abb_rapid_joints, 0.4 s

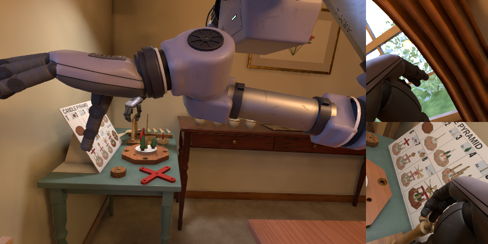R joints 25 46 46 78 -76 -84, 453 -590 159, 0 1 -100, 68 73 0, 40, tips 15 19 125, 23 74 126, 5 74 126, -11 40 66, -27 38 59. L joints -36 22 134 -29 -33 60, 388 333 342, 61 -1 -79, -77 -26 -58, 96, tips 15 12 123, 26 -105 124, 5 -106 125, -16 -106 122, -40 -102 103. Torso joints 679. Base. Camera 225 601 406, -6 -98 -20, -100 4 7
T_ROB_R: MoveAbsJ [25.0,45.6,46.1,78.2,-76.1,-83.9], vmax, fine, tool0;
T_ROB_R: g_MoveTo 39.7;
T_ROB_R: Set_thumb [14.9,19.5,124.6];
T_ROB_R: Set_index [22.9,74.1,125.6];
T_ROB_R: Set_middle [5.0,74.2,125.6];
T_ROB_R: Set_ring [-11.3,40.1,65.7];
T_ROB_R: Set_little [-27.1,38.0,59.4];
T_ROB_L: MoveAbsJ [-35.9,22.4,134.0,-29.0,-32.5,59.5], vmax, fine, tool0;
T_ROB_L: g_MoveTo 96.0;
T_ROB_L: Set_thumb [15.0,12.0,123.1];
T_ROB_L: Set_index [25.9,-105.4,124.4];
T_ROB_L: Set_middle [5.0,-106.2,125.3];
T_ROB_L: Set_ring [-16.1,-106.3,121.7];
T_ROB_L: Set_little [-39.7,-102.0,103.2];
Set_torso [679.0];
Set_base [0.0,0.0,0.0];

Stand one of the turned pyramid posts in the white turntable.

T_ROB_R: MoveAbsJ [25.0,45.6,46.1,78.1,-76.0,-83.9], vmax, fine, tool0;
T_ROB_R: g_MoveTo 27.8;
T_ROB_R: Set_thumb [14.9,25.5,124.6];
T_ROB_R: Set_index [21.9,68.1,125.6];
T_ROB_R: Set_middle [5.0,68.2,125.6];
T_ROB_R: Set_ring [-11.5,40.3,65.3];
T_ROB_R: Set_little [-27.4,38.0,58.9];
